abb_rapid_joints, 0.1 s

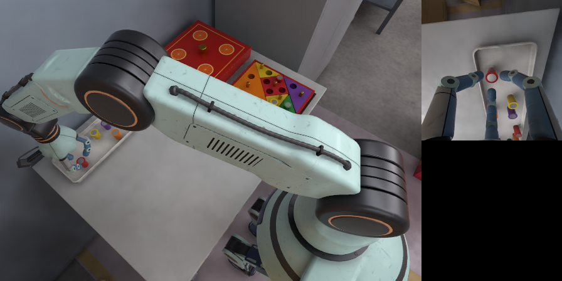R joints -21 58 61 -3 54 58, 593 236 834, 0 1 -100, 81 -59 0, 34, tips 0 -25 147, 22 13 147, -22 12 147. Torso joints 285. Base. Camera 84 231 1514, 30 -37 -88, -79 -61 -1
MoveAbsJ [-20.9,58.1,60.9,-2.8,53.9,58.3], vmax, fine, tool0;
g_MoveTo 34.2;
Set_thumb [0.0,-25.1,146.7];
Set_index [21.9,12.6,146.9];
Set_middle [-21.6,12.3,146.6];
Set_torso [285.5];
Set_base [0.0,0.0,0.0];

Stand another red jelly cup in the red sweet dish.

MoveAbsJ [-20.8,59.0,60.8,-2.8,53.1,58.2], vmax, fine, tool0;
g_MoveTo 34.3;
Set_thumb [0.0,-24.7,146.9];
Set_index [22.1,12.8,147.0];
Set_middle [-21.8,12.7,146.8];
Set_base [0.0,-0.1,0.0];
